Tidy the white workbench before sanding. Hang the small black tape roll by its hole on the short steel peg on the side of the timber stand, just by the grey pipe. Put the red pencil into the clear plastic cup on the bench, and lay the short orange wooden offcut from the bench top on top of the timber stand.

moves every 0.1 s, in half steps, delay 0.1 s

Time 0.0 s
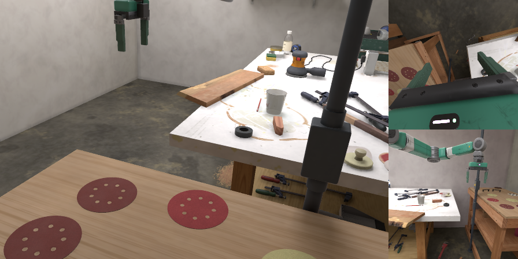C525 R459550492500600500540500592110e526504546

hold
R500506500
R500520500e500518500
R500536500e500536500
R500548500e500548500
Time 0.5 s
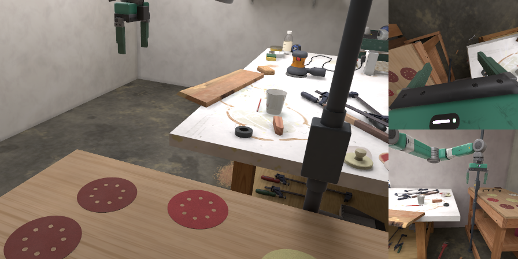C525 R459554492500600500540500592110e526508546

R500552500e500552500
R500552500e500550500
R500540500e500544500
R500522500e501526498
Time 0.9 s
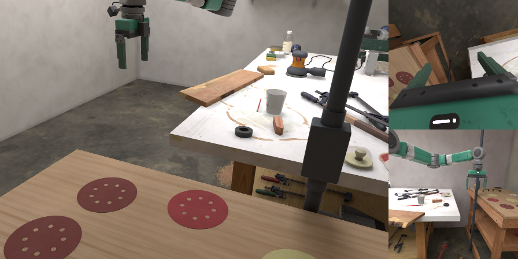C525 R459564492500600500540500592110e526518546

Re502512501
hold
hold
hold
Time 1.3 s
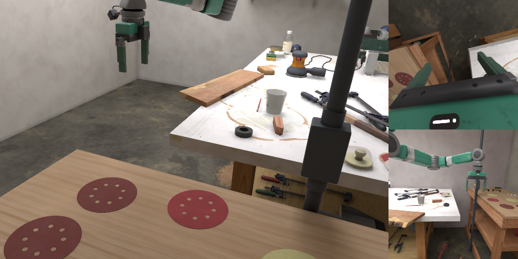C525 R459565492500600500540500592110e526519546

hold
R526510504502506501500
R550522507502512504500
R567528510505520508500
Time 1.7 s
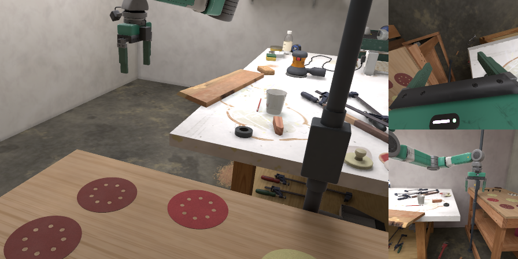C525 R464567493499600501543500590110e529521549

R563528508505530510478
R562528509507536511500
R559528510509536512500e536512533
R559528510510534511500
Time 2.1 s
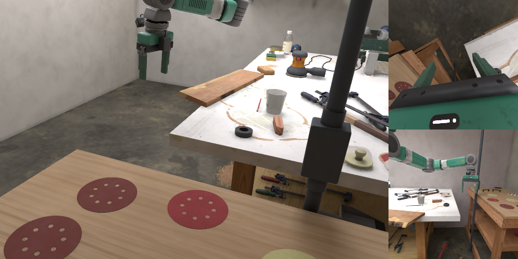C525 R476572495492599507563500578088e537525556

R559526510510536511500
R558526509511536509500
R559526510511536509500
R559528510512536507500
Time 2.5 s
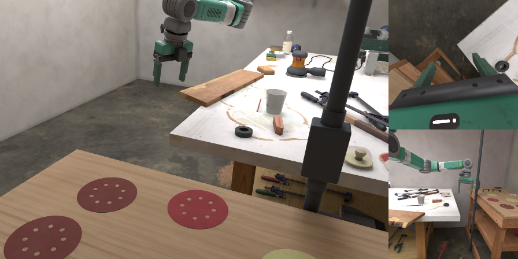C525 R488578497488598517580500560088e541527560

R560528513512536507500
R558528512512536507500
R559528510513536506500e508482502
R561528511514536504500e506468494
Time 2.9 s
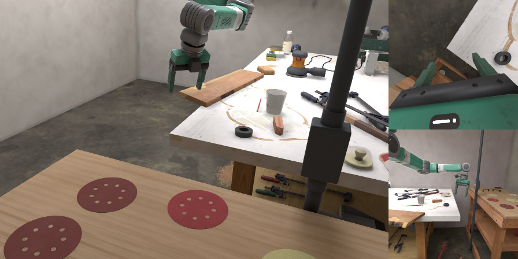C525 R501584499488595528593500537088e543527562

R562528509512536503500e501476491
R562528509512536503500
R559528510513536501500e491490488
R559528510513536501500e490482482
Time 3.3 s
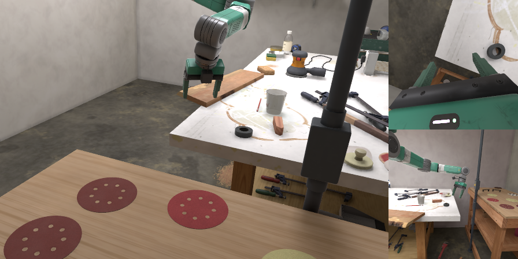C525 R513589501495592539599500513088e542524560

R562530509514536499500e487484483
R565530509513536498500e485494482
R562530509513538498500
R562532509514538497500
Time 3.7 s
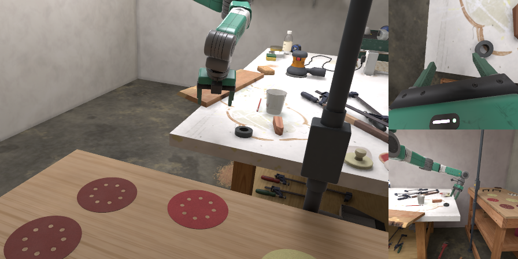C525 R526596503506587548599500487088e540522557

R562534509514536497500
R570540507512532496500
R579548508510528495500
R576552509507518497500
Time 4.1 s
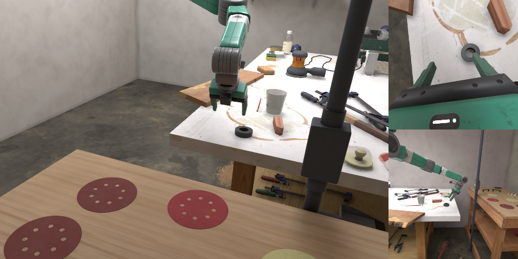C525 R540604505520582553594500465088e536525555

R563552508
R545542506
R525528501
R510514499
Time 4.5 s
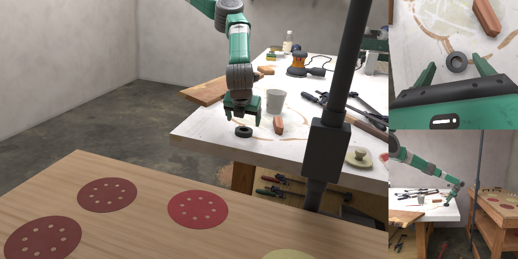C525 R550612506521582554593501462088e533530554

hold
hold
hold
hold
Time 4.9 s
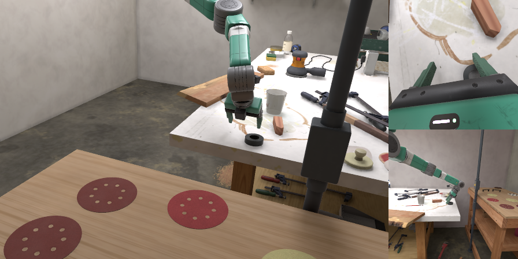C525 R550613506522582553593500462088e533531554

hold
R501488494500510500500
R504478489500518500500e511476502
R509472482500528500500e512470500
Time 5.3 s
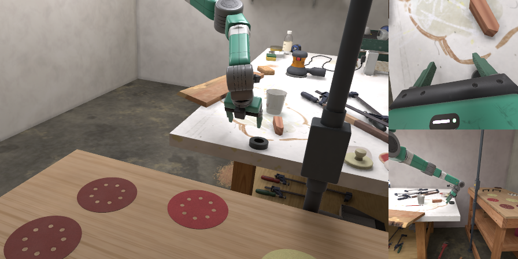C525 R551611505525582552590500456088e534529554

R512476479500534500500e510474499
R514480473500536500500
R516486470500536500500
R515490467500538500500
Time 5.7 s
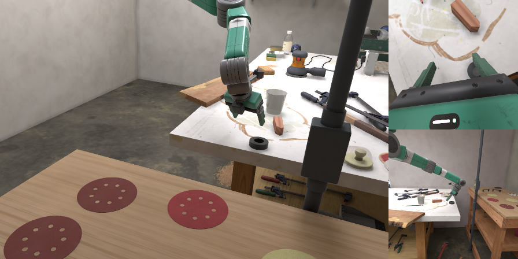C525 R554606500537582544577500436088e535524554

R513498466500538500500
R513506466500538500500
R512514468498536499500
R511520474498532499500
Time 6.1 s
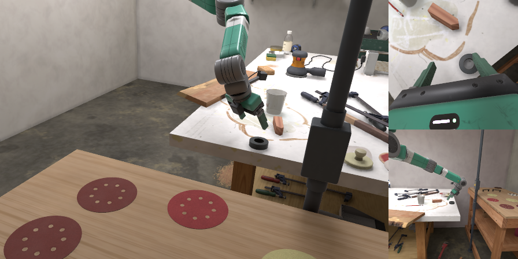C525 R556607493547582533557500418088e534524553

R508524479500526500500
R507526485500516500500
R504524493e489508496
R501516498
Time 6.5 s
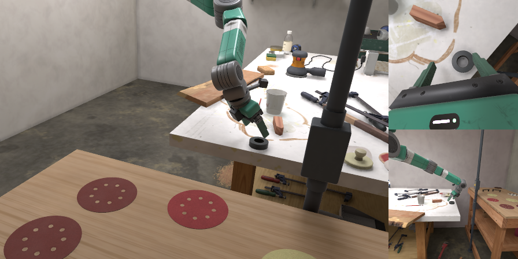C525 R558612490551582527547500412088e532526552

hold
hold
hold
R508500486
R513500475
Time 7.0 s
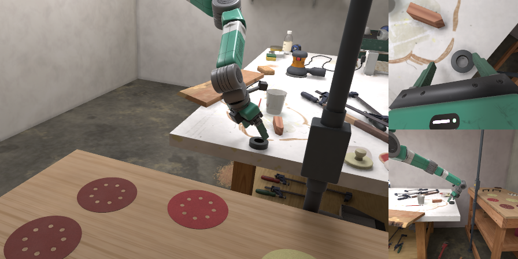C525 R558613490551582527547500412088e531527551

R510500476
R507502485
R504502493
R502500497
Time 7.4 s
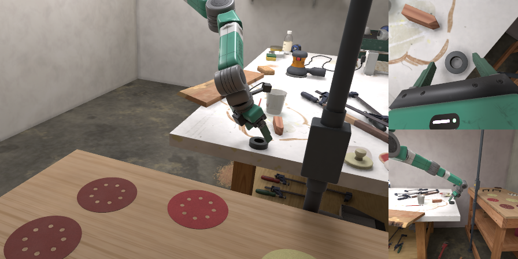C525 R560613486551582527547500412088e525529548

hold
hold
R501522498
R501542498
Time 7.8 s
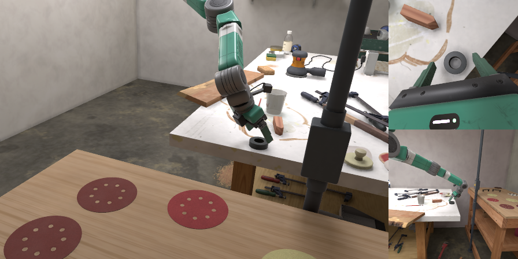C525 R560614485551582527547500412088e524530548

R498546499
R500532500
R500516500
hold
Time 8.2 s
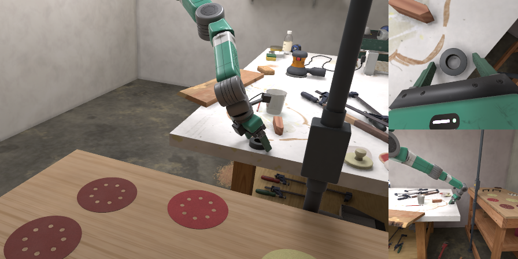C525 R560621486551582527547500412088e517536547

hold
R500500500500502500463
hold
hold
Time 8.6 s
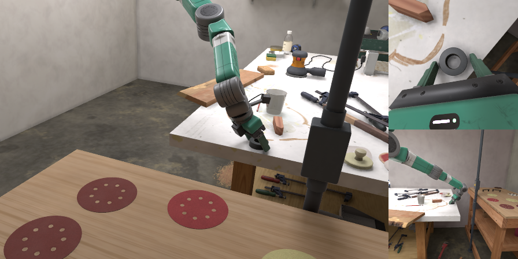C525 R560621485551582526546500411060e518535547

hold
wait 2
R503480499497500501500
R507460497493500500500
R512450496483504501500e588440532
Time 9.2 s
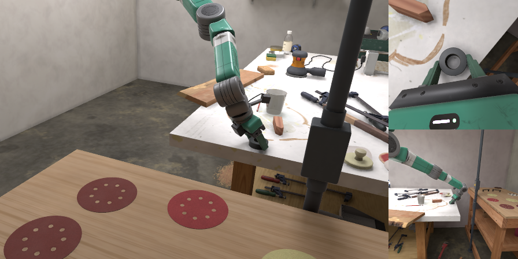C525 R560619485551582525546499411060e524532549

R508456495473506502500
R512460496468506502500
R515462495467506504500
R520464494467508504500
